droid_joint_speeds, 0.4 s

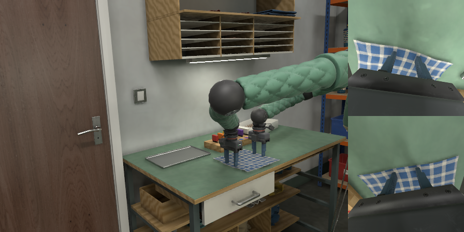R joints 71 9 -100 104 68 -82 8, 554 209 814, 0 0 -100, -100 -1 0, 50. L joints 69 75 -98 122 69 -69 -38, 554 423 815, 0 0 -100, 100 1 0, 50. Torso joints 736. Base. Camera -427 1423 1346, 81 -55 -19, -57 -82 -6

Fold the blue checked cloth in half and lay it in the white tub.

[-0.01, 0.00, -0.01, -0.02, -0.01, 0.01, -0.01, 0.59, -0.01, -0.01, 0.00, -0.02, -0.01, 0.02, 0.00, 0.59, 0.000, 0.000, 0.000, 0.000]
